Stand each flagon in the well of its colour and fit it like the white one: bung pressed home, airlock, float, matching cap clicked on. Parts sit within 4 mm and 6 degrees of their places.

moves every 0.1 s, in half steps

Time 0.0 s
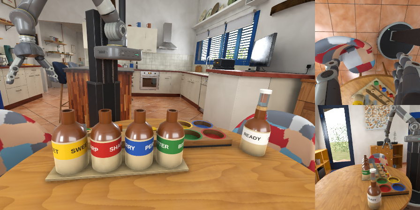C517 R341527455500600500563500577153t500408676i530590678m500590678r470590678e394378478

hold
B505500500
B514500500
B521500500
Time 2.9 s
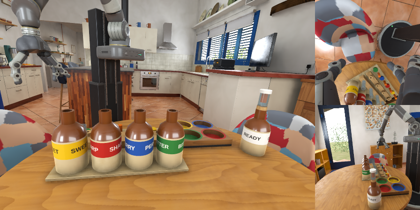C517 R367522427500600501547499588117t500426676i530619662m500566678r470619662e415377468

R578494411500472500500t500507500m500488500e539512474
R580494410500470500500t500508499m500488500e537514476
R580496411501468498500t500508499m500488500
R577496413501468498500t500509500m500488500
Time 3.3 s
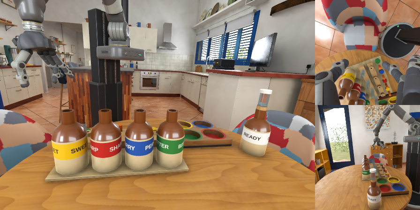C517 R385521407501600502526498597093t500435676i530619662m500551678r470619662e424381462

R578496411500468500500t500509500m500488500
R578496411500470500500t500510500m500495500
R577496413500470500500t500510500m500495500e526532470
R577496413500470500500t500510500e522534469
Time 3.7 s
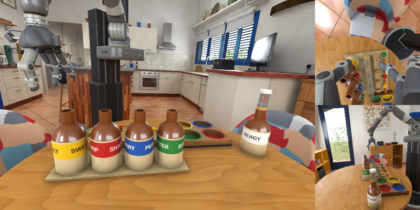C517 R402520387500600504502496600074t500445676i530619662m500542678r470619662e431387454

R577494413500472500500t500512500m500498500e525540466
R580496411500474500500t500502500m500496500
R577496413500478500500t500514498i500503497m500477494r500503497
R574496416500480500500t500505500i500506495m500501500r500506495
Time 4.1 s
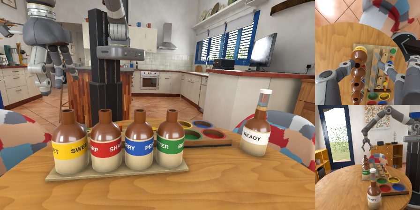C517 R420519367499600505481495598057t500454676i530619662m500533677r470619662e438398446

R564498428498484499500t500502500m500504501
R548498446498492499500t500500501i500505496m500512503r500505496
R530498465498496499500i500503497r500503497
R513498485t500501500m500503500
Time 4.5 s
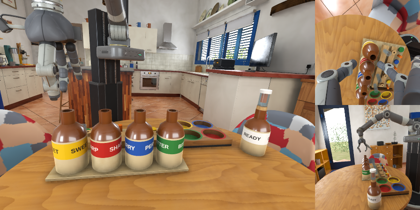C517 R431519355498600505473495596058t500458676i530624658m500538678r470624658e442409441

hold
hold
hold
hold
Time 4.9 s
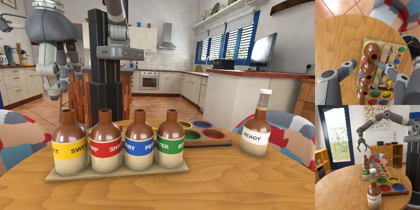C517 R431518354499600504473495596058t500458676i530625657m500540678r470625657e442408441

hold
hold
R498510514t500505500m500495500
R496522528
R496534532t500505500m500495500e492486506
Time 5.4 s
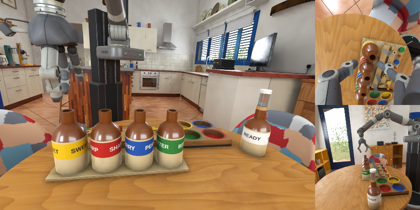C517 R431521357499600504473495596053t500461676i530625657m500537678r470625657e442407442

R497542529t500505500m500495500e491496501
R496552520t500505500m500495500e497510495
R498556512t500505500m500495500
R499554504t500505500m500495500
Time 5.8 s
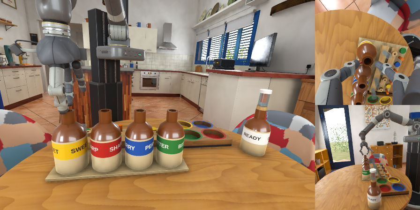C517 R430532362499600504473496596042t500466676i530625657m500531678r470625657e441408441

R499550502t500505500m500495500
R500536500t500505500m500495500
R500524500t500505500m500499500
R500510500t500508498i500498502m500488496r500498502
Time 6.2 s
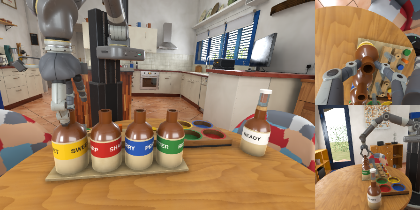C517 R430540362499600504473495596034t500471676i530625657m500528678r470625657e441414438

Rt500523491i500493506m500463484r500493506
Rt500537482i500493506m500445467r500493506
Rt500540478i500492506m500442461r500492506
R500500500t500541478i500492506m500441461r500492506
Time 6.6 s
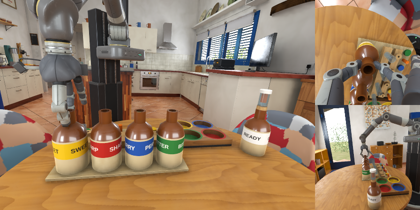C517 R430541362499600504473496596029t500473675i530618663m500525677r470618663e441414438

Ri500492506r500492506
Rt500540479i500492505r500492505
Ri500492505r500492505
R497496501i500492505r500492505
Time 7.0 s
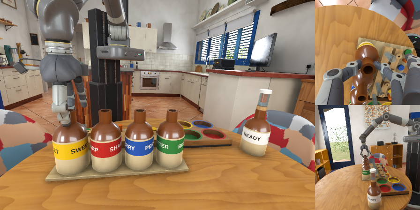C517 R431541362499600504473495596029t500474675i530608669m500525677r470608669e442414438

R497490503i500492505r500492505
R497478503i500492504r500492504
R497464501500498500500
R499442498
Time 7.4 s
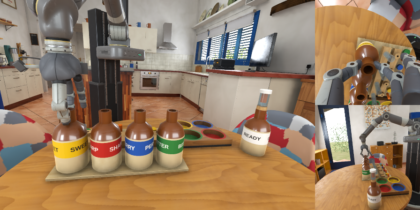C517 R430539363499600505473495596029t500474675i530598675m500525677r470598675e442412439

R501424496498496499500i500496502r500496502
R502400499
R502388501500494500500
R503382503500492500500e496446528
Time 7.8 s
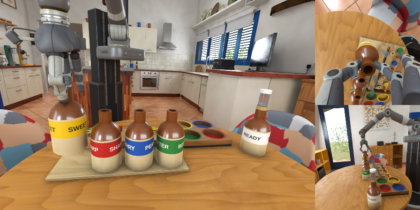C517 R430521362499600504469496595029t500474675i530595676m500525678r470595676e442402444

R505382506500492500500e494446532
R509384511500490500500e501448532
R518388516500488500500e506450535
R530400524500488500500e510452536
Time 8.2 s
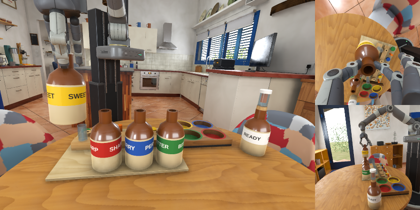C517 R433498364498600504462496592029t500474675i530594677m500525678r470594677e442390452

R541414531500488500500e514454538
R552438541500486500500e517456541
R562458549502486501500
R573478556502486501500
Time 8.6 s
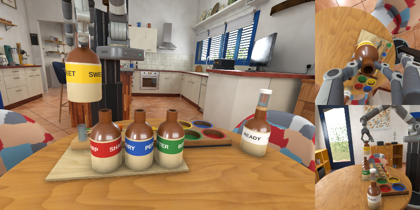C517 R444485372498600504453496588029t500474675i530594677m500525678r470594677e446380462

R577496561500486500500
R581512565500484500500
R584522568501484498500
R586528568501486498500e521484525
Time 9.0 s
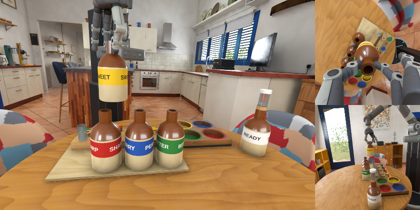C517 R462490386498600503443496582029t500474675i530594677m500525678r470594677e453374471

R584532566502486501500e523490522
R582532567502484501500
R584534568500484500500
R582534565500486500500
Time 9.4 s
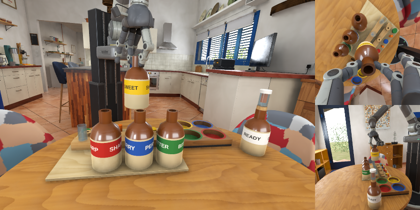C517 R481499401497600503433495575029t500474675i530594677m500525678r470594677e459373475

R582534565500486500500
R582534565501486498500
R582536567501488498500e534508506
R582536567500488500500e536512505
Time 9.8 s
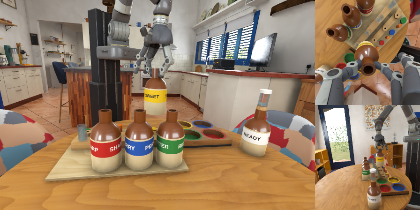C517 R499510415497600503426495567029t500474675i530594677m500525678r470594677e467374478

R582534565500488500500
R582532565501490498500
R579532564499490498500
R574532560498492499500
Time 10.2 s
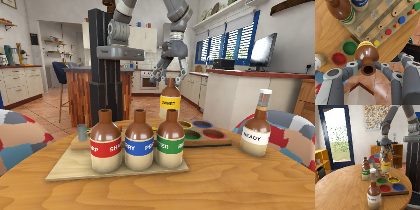C517 R518520430496600503421495561029t500474675i530594677m500525678r470594677e478378480

R569528555500494500500
R561522548501494498500e552522522
R548516540501496498500e553518531
R537508530e539516524
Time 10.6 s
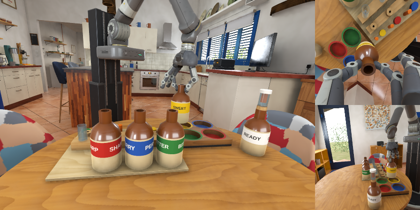C517 R532528440496600503418495557029t500474675i530594677m500525678r470594677e490383485

R527502521498498499500e526512518
R515498513e518506516
R508494509e513504512
Re506502506
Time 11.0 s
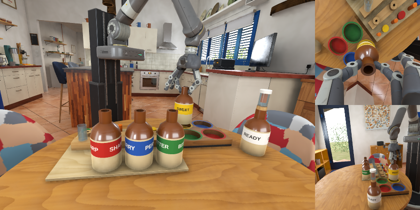C517 R536530444496600502418495557029t500474675i530594677m500525678r470594677e495385488

hold
R498488501
hold
hold
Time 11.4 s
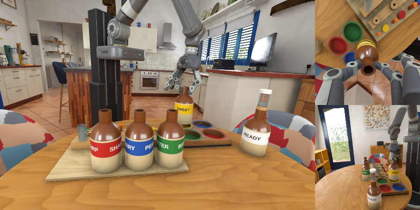C517 R536530444496600502418496557029t500474675i530594677m500525678r470594677e495385488

hold
hold
hold
hold
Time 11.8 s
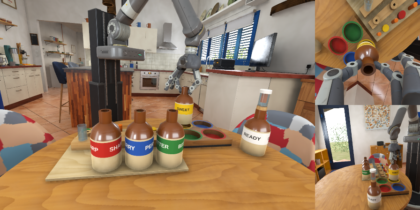C517 R536530444496600502418496557029t500474675i530594677m500525678r470594677e495385488

R498488501
hold
hold
hold
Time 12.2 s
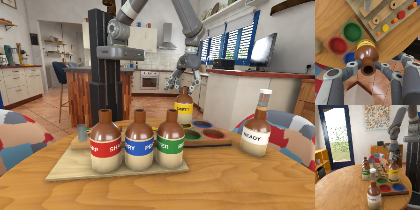C517 R536530444496600502418496557029t500474675i530594677m500525678r470594677e495385488

R499494502
R499500502502500501500
R497506503
R498510501502500501500
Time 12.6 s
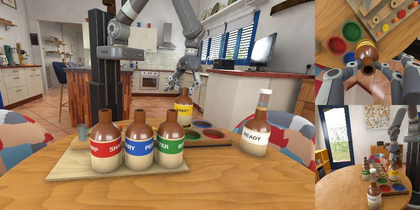C517 R536532444496600503418495557029t500474675i530594677m500525678r470594677e496386487

R498514501
R499514502
R499516502
R497516503
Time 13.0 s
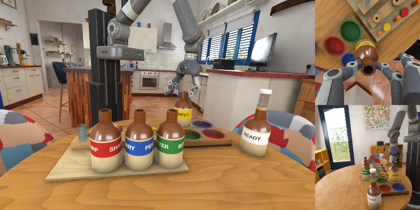C517 R536537444496600504418494557029t500474675i530594677m500525678r470594677e498390485

R498510499
R498502499
R499494502
hold
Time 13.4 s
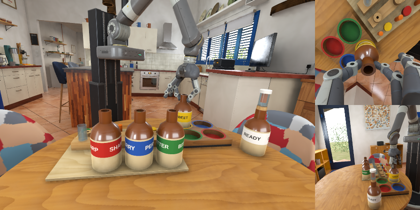C517 R536541444496600504418494557029t500474675i530594677m500525678r470594677e499392485

R499492502
hold
R498502501t500531486m500452474
Rt500511496m500482494
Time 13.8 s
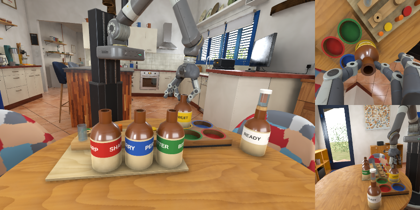C517 R536541444496600503418495557029t500473675i530594677m500525678r470594677e499392484

R499498504502500501500t500499500m500501500
Rt500498500m500502500
Rt500498500m500503500
Rt500497500m500503500
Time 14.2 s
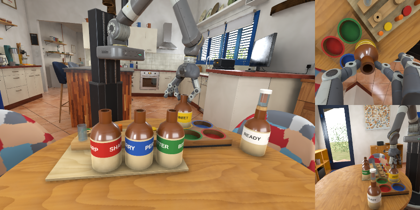C517 R536541444496600504418494557036t500470675i530594677m500528678r470594677e499392484

Rt500488500i500515492m500512500r500515492
Rt500486500i500522487m500511500r500522487
R498496499t500490500i500522486r500522486
R500472500t500496500i500516489r500516489
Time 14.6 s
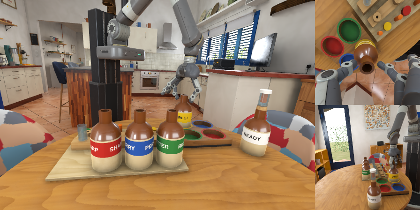C517 R536540445495600504418494557058t500458675i530616664m500539678r470616664e499392484

R495450496i500510492r500510492
R475444478i500506495r500506495
R452450452
R430466428
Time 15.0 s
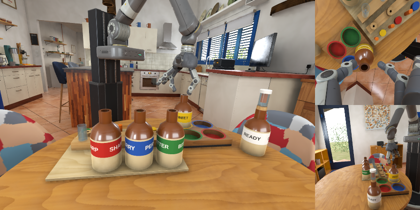C517 R530529439496600504418494557059t500458675i530624658m500540678r470624658e493385486

R417484416i500501499r500501499e451492454
R412492412500500500500
R412496412
R412498412
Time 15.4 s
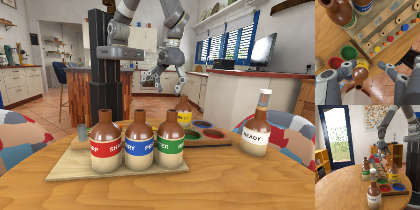C517 R509527418496600504418494557059t500458675i530624657m500540678r470624657e482384475

R412498412498500499500
R412500412e455514450
R412500412e453518450
R413500410e456522453
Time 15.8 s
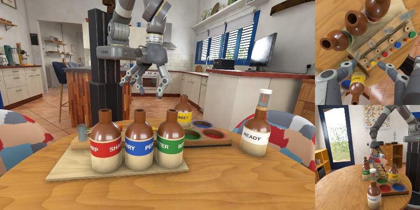C517 R489527398496600504418495556059t500458675i530625657m500540678r470625657e473388464

R412500412e458526454
R412500412e455530455
R412500412498500499500e455534455
R415500415e457536457
